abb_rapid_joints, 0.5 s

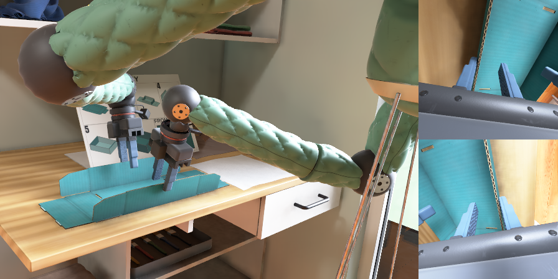R joints 14 -2 -46 101 -5 -102 141, 607 152 863, 28 -3 -96, -95 11 -28, 38. L joints 55 30 -77 83 72 -93 -46, 759 134 863, -27 3 -96, -95 12 28, 38. Torso joints 885. Base. Camera -84 812 1221, 62 -74 -25, -75 -65 7
T_ROB_R: MoveAbsJ [13.5,-1.8,-45.9,101.3,-4.6,-101.6,141.4], vmax, fine, tool0;
T_ROB_R: g_MoveTo 38.4;
T_ROB_L: MoveAbsJ [55.2,30.3,-76.7,82.6,71.7,-92.5,-46.5], vmax, fine, tool0;
T_ROB_L: g_MoveTo 38.2;
Set_torso [885.2];
Set_base [0.0,0.0,0.0];

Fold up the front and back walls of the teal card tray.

T_ROB_R: MoveAbsJ [12.8,-1.9,-46.0,101.7,-4.7,-102.1,141.5], vmax, fine, tool0;
T_ROB_L: MoveAbsJ [55.3,29.9,-76.6,81.4,71.2,-91.7,-47.2], vmax, fine, tool0;
T_ROB_L: g_MoveTo 41.2;
